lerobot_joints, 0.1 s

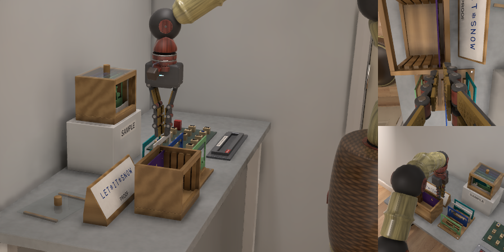R joints -25 25 22 79 0 55 111, 622 272 184, 0 -1 -100, 100 7 0, 8. Torso joints 247. Base. Camera 12 1742 663, 33 -90 -28, -94 -35 3
{"j1.pos": -24.8, "j2.pos": 24.6, "j3.pos": 21.6, "j4.pos": 78.6, "j5.pos": -0.5, "j6.pos": 55.3, "j7.pos": 111.3, "grip.pos": 6, "t1.pos": 247.5, "forward.pos": 0.0, "left.pos": 0.0, "turn_left.pos": 0.0}

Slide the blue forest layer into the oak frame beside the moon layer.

{"j1.pos": -20.3, "j2.pos": 22.5, "j3.pos": 22.4, "j4.pos": 80.9, "j5.pos": -0.7, "j6.pos": 54.2, "j7.pos": 107.0, "grip.pos": 7, "t1.pos": 247.5, "forward.pos": 0.0, "left.pos": 0.0, "turn_left.pos": 0.0}
